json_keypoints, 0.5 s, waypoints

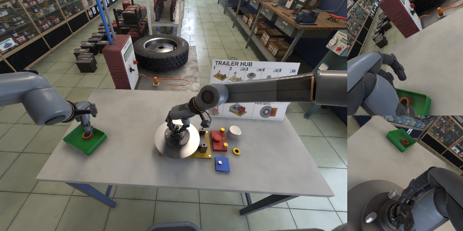R 488 -33 987, 0 1 -100, 31 95 1, 21, tips 16 29 123, 25 66 125, 6 67 124, -14 43 56. L 490 304 1037, 1 0 -100, -97 -26 -1, 29, tips 18 -16 108, 27 -78 109, 6 -44 75, -13 -40 66. Head -2 49. Camera 128 -2 1480, 66 -3 -75, -4 -100 0
{"right": {"points": [487.8, -34.9, 1107.5, 481.2, -52.8, 987.3, 493.8, -14.1, 987.7], "thumb": [15.8, 29.3, 123.0], "index": [25.2, 65.6, 124.9], "middle": [5.6, 67.5, 124.3], "ring": [-13.5, 42.6, 56.4]}, "left": {"points": [488.8, 303.7, 1157.0, 466.4, 297.8, 1036.7, 513.6, 310.3, 1037.2], "thumb": [17.7, -15.5, 107.6], "index": [26.8, -77.9, 109.2], "middle": [5.6, -43.8, 75.0], "ring": [-13.1, -40.1, 66.2]}, "head": [-0.037, 0.851]}

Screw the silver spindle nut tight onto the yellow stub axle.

{"right": {"points": [488.3, -35.8, 1107.9, 480.1, -59.9, 987.6, 496.8, -8.4, 988.3], "thumb": [16.3, 22.3, 123.0], "index": [26.3, 72.9, 124.4], "middle": [5.6, 72.3, 124.3], "ring": [-13.4, 40.3, 64.7]}, "left": {"points": [488.9, 302.8, 1157.2, 466.6, 297.0, 1037.0, 513.9, 309.5, 1037.5], "thumb": [17.5, -14.9, 108.0], "index": [27.0, -78.2, 109.2], "middle": [5.6, -43.8, 75.1], "ring": [-13.3, -40.1, 66.3]}}
